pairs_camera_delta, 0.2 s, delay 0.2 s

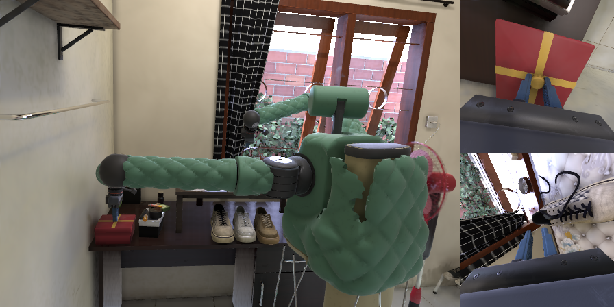R 96 -55 1773, -5 56 83, -4 83 -56, 20. L -559 314 1568, -6 98 19, 16 19 -97, 24. Base. Camera 1457, 6 -98 -19

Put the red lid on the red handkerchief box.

R: position x=+0 y=+0 z=+0 | L: position x=-1 y=+9 z=+2 grip=-24 | base forward=+0 left=+0 turn_left=+0.0
